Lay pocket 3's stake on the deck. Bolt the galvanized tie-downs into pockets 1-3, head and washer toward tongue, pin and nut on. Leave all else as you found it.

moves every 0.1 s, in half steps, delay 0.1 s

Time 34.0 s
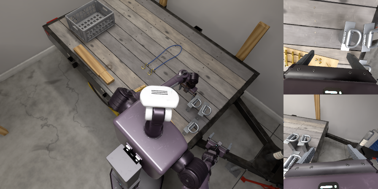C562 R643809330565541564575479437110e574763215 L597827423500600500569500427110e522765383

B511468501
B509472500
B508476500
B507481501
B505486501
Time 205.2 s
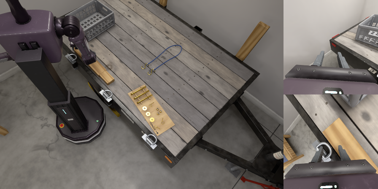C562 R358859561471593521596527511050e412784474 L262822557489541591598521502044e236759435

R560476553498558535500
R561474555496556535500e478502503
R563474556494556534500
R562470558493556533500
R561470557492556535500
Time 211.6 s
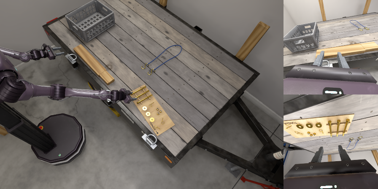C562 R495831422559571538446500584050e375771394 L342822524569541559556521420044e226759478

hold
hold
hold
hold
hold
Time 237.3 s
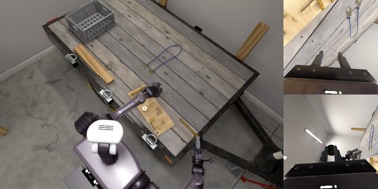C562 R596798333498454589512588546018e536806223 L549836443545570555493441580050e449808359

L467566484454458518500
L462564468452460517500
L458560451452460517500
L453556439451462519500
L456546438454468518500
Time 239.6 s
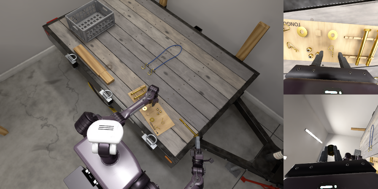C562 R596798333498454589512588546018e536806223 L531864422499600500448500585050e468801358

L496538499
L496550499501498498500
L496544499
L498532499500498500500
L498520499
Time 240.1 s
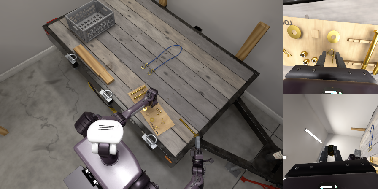C562 R596798333498454589512588546018e536806223 L531875422500600500446500584032e469801358

L496510499
L496504499
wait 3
L496498499500500500468
hold
hold
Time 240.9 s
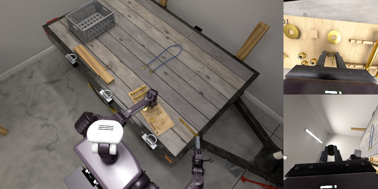C562 R596798333498454589512588546018e536806223 L531877422500600500446500584032e470800358

hold
hold
hold
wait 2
L497492501
L498482499
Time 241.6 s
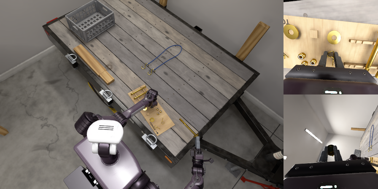C562 R596798333498454589512588546018e536806223 L531877422500600500446500584023e470800358

L498468499
L496462499
L496466499
L498476499
hold
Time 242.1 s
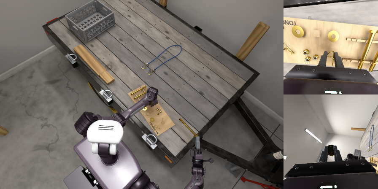C562 R596798333498454589512588546018e536806223 L530869422500600500446500584023e469801358

hold
L498498499
hold
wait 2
R489506500497500501500 L499496504503506497500
R478516501492500506500 L499490508508512496500
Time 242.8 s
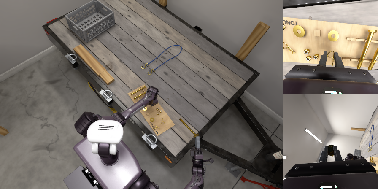C562 R596798333498454589512588546018e536806223 L531869422500600500446500584023e469801358

R462532500483498511500e478498478 L501484515513520494500
R445548500478498514500 L503478522518530491500
R428566500471498517500 L506470532525540488500
R415580500464496524500 L508464539531548485500
R409586500462496525500 L509460541532550486500
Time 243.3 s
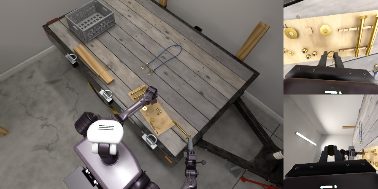C562 R585810333501471596502596529018e527806216 L532864427509599514467490594023e464804356

R410588498460498522500 L511460540533552484500
R410588498462498523500 L511460540535552485500
R412584497464498524500 L511460536537550485500e470512494
R423572496468498519500 L508462530539548486500
R438556495476498515500 L506462525543546485500
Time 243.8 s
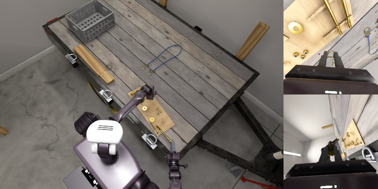C562 R558837333501513599477597488018e511803207 L536852439537585537515456588023e453809352

R456538498483498511500 L505462521546544484500
R475520498491500507500 L502462518548540485500
R488508498497500503500 L500462513550538485500
L498464506551536486500
L494466498555530487500
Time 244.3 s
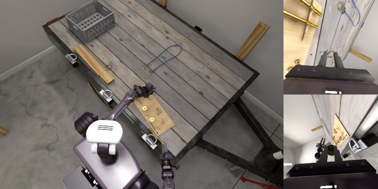C562 R549845332499525597471593476018e508803207 L537843444562561549535423553023e443812351

L489466488559524489500
L486468480561520489500
L482470473561516489500
L476472464563510490500e450500474
L473476457565504491500
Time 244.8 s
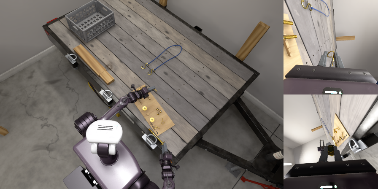C562 R550845332499525597471593476018e509803207 L534834441579524556533406495023e427813346

L468480446564498493500
L462482438563492495500
L458484432565488495500
L454488427563484496500
L449494421561480496500
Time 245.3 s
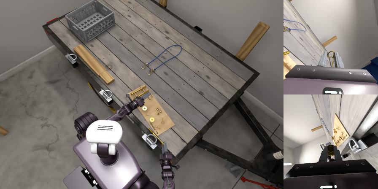C562 R550845332499525597471593476018e509803207 L524829426577483561530425441023e417812335

L445496413560476498500
L442498410559472500500
L439502407558470499500
L436506404556468498500
L438506404554468498500
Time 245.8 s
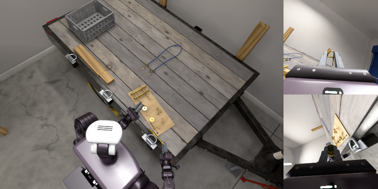C562 R550845332499525597471593476018e509803207 L509829402563448558547467419023e414811322

L447506416545472499500
L456506432536478500500
L470502453526484498500
L482502473515492499500
L491500489507496498500
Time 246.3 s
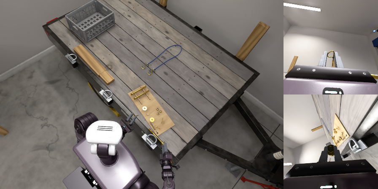C562 R550845332499525597471593476018e509803207 L496830381550428547567498425023e418811313

hold
hold
hold
hold
hold
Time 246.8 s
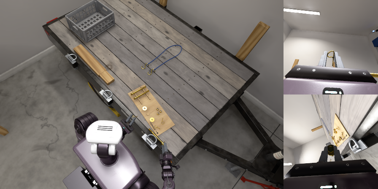C562 R550845332499525597471593476018e509803207 L495830379549426546568500427023e419811312

B498497500
B491488500
B481476500
B473466499
B467460499
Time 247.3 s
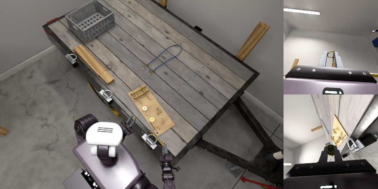C562 R550845327499525597471593476018e509803200 L495831374549426546568499426023e419811305

B465458499
B467460499
B472466499
B480475500
B489486500
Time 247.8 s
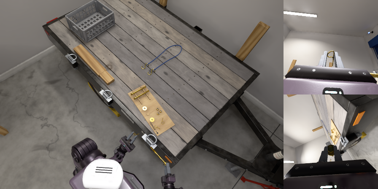C562 R552844296499524597471593477018e511803172 L498830343549426545568500426023e421811277

hold
hold
hold
hold
hold
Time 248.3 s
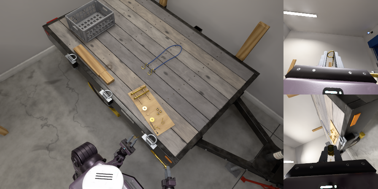C562 R552845293499525597471593476018e511803168 L498831341549426546568499426023e422811273

hold
hold
hold
hold
R498500499 L498500499
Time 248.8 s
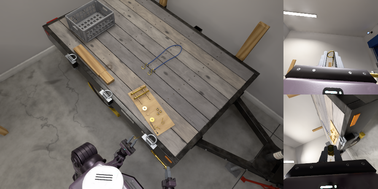C562 R552845292499524597471593476018e511803167 L498830340549426545567500426023e422811273

R499506497e500508500 L498506499e500508500
R496516499e500518500 L498516499e500518500
R498524499e500528500 L498526499e500528500
R498532499e500536500 L498534499e500536500
R498540499e500542500 L498542499e502540501
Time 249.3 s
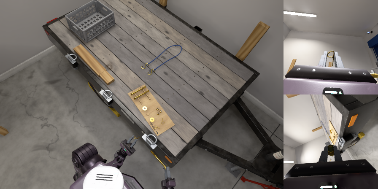C562 R552849292499525597471593476018e511806167 L498834340549426545568500426023e422815273

R498548499e501542503 L498548499e506542502
R498546499e501542503 L498546499e506542502
R498542499e499542502 L498544499e504542501
R498538499e499542502 L498540499e502540501
R498534499e500540500 L496536499e498538499
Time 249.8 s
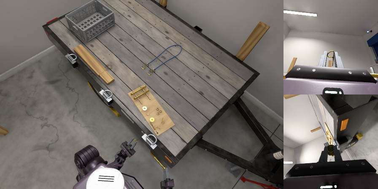C562 R552861292499524597471593476018e511818168 L498847340549426545567500426023e423826273

R498536499e500540500 L498538499e498540499
R498540499e500540500 L498540499e500540500
R498538499e500540500 L498538499e500540500
R498536499e500540500 L498540499e500540500
R498536499e500540500 L498538499e500540500
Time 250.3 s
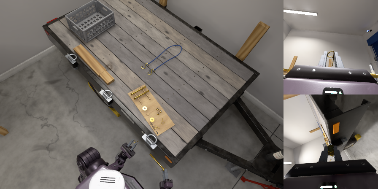C562 R552873292499524597471593476018e511829168 L498858340549426545568500426023e423837273

R498538499e500540500 L498538499e500540500
R498536499e500540500 L498538499e500540500
R498538499e500540500 L498538499e500540500
R498538499e500540500 L498538499e500540500
R498538499e500540500 L498540499e500540500
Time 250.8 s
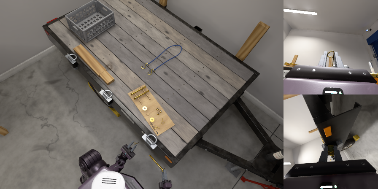C562 R552884292499525597471593476018e511841168 L498869340549426545568500426023e423849273

R498536499e500540500 L498538499e500540500
R498538499e500540500 L498538499e500540500
R500538500e500540500 L498538499e500540500
R500536500e500540500 L498538499e498540499
R498534499e500540500 L500538500e498540499
